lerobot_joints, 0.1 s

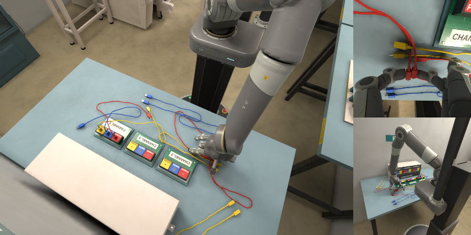R joints -38 50 -17 112 -142 -38 -81, 461 180 36, -17 -4 -98, 1 -100 4, 21, tips 0 -25 158, 30 100 175, 0 19 160, -30 95 176. Torso joints 901. Base. Camera 778 136 839, -44 -20 -87, -43 90 1
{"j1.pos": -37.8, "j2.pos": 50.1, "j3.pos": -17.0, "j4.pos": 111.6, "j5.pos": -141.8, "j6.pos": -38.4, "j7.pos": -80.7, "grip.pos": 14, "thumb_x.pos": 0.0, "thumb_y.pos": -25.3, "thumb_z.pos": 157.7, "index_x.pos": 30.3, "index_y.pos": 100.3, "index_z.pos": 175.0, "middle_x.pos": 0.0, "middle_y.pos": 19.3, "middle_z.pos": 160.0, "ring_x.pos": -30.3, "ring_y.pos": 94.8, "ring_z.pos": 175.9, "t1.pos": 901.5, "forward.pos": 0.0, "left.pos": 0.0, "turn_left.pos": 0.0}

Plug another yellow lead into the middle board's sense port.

{"j1.pos": -39.8, "j2.pos": 49.1, "j3.pos": -17.8, "j4.pos": 110.1, "j5.pos": -141.8, "j6.pos": -41.4, "j7.pos": -77.4, "grip.pos": 4, "thumb_x.pos": 0.0, "thumb_y.pos": -21.4, "thumb_z.pos": 155.8, "index_x.pos": 30.3, "index_y.pos": 107.4, "index_z.pos": 170.1, "middle_x.pos": 0.0, "middle_y.pos": 12.9, "middle_z.pos": 157.3, "ring_x.pos": -30.3, "ring_y.pos": 95.2, "ring_z.pos": 175.5, "t1.pos": 901.5, "forward.pos": 0.0, "left.pos": 0.0, "turn_left.pos": 0.0}
